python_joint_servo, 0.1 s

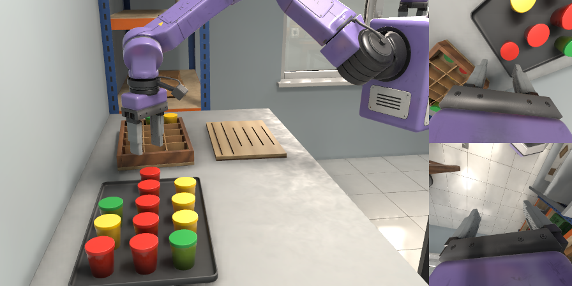R joints 169 -20 -41 109 50 -91 -19, 382 -398 301, 0 0 -100, 0 100 0, 94. L joints 139 24 -68 90 55 -67 -47, 280 689 109, 3 1 -100, -39 92 0, 56. Torso joints 675. Base. Camera -525 1014 425, 79 -50 -35, -53 -85 -1
right.servo_j([2.953, -0.343, -0.724, 1.909, 0.865, -1.593, -0.332])
right.gripper.move(0.094)
left.servo_j([2.428, 0.426, -1.184, 1.563, 0.967, -1.171, -0.821])
left.gripper.move(0.056)
torso.move(0.675)
base.move(0.000, 0.000, 0.000)

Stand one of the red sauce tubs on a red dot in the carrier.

right.servo_j([2.953, -0.343, -0.724, 1.908, 0.865, -1.594, -0.330])
left.servo_j([2.417, 0.476, -1.213, 1.560, 0.959, -1.165, -0.871])
